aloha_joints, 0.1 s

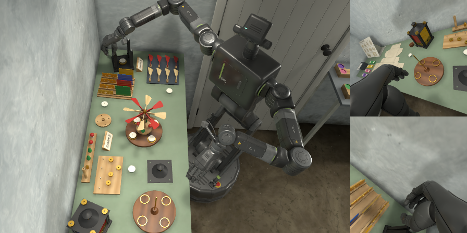R joints 69 105 -85 93 73 -42 35, 319 -684 195, -1 -1 -100, 80 -59 0, 17, tips 16 31 124, 21 63 125, 4 63 125, -13 64 122, -28 66 109. L joints 86 53 -78 116 59 -81 62, 484 203 287, 0 0 -100, -100 0 0, 96, tips 15 12 123, 21 -106 124, 4 -106 125, -13 -107 122, -28 -104 102. Torso joints 363. Base. Camera 1057 492 1521, -45 -37 -81, -73 67 10
[1.506, 0.930, -1.359, 2.017, 1.033, -1.418, 1.083, 1.00, 0.015, 0.012, 0.123, 0.021, -0.106, 0.124, 0.004, -0.106, 0.125, -0.013, -0.107, 0.122, -0.028, -0.104, 0.102, 1.208, 1.841, -1.483, 1.617, 1.278, -0.733, 0.611, 0.18, 0.016, 0.031, 0.124, 0.021, 0.063, 0.125, 0.004, 0.063, 0.125, -0.013, 0.064, 0.122, -0.028, 0.066, 0.109, 0.363, 0.000, 0.000, 0.000]

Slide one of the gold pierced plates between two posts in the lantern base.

[1.506, 0.931, -1.359, 2.017, 1.033, -1.418, 1.083, 1.00, 0.015, 0.012, 0.123, 0.021, -0.106, 0.124, 0.004, -0.106, 0.125, -0.013, -0.107, 0.122, -0.028, -0.104, 0.102, 1.210, 1.837, -1.494, 1.580, 1.451, -0.670, 0.326, 0.18, 0.015, 0.031, 0.123, 0.021, 0.063, 0.125, 0.004, 0.064, 0.125, -0.013, 0.064, 0.122, -0.028, 0.066, 0.109, 0.363, 0.000, 0.000, 0.000]
